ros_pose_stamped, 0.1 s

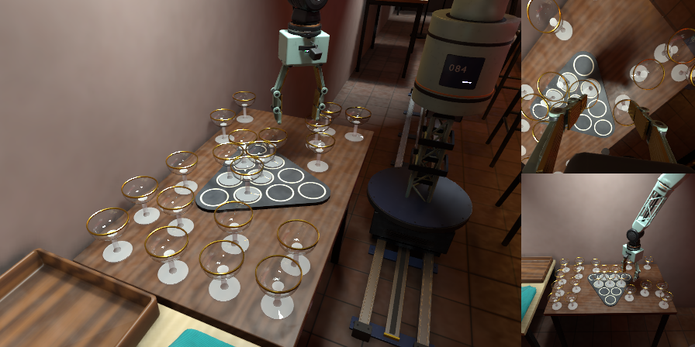R 653 -458 172, 2 -1 -100, -60 80 -2, 106. Base. Camera 1615 -165 647, -75 -33 -57, -40 92 0
pose: {position: {x: 0.6529, y: -0.4579, z: 0.1723}, orientation: {x: -0.315, y: 0.949, z: -0.009, w: 0.009}}
gripper: {position: 0.1062}
base: {forward: 0.0000, left: 0.0000, turn_left: 0.000}

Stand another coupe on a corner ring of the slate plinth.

pose: {position: {x: 0.5988, y: -0.4436, z: 0.1672}, orientation: {x: -0.310, y: 0.951, z: -0.001, w: 0.001}}
base: {forward: -0.0001, left: 0.0000, turn_left: 0.000}
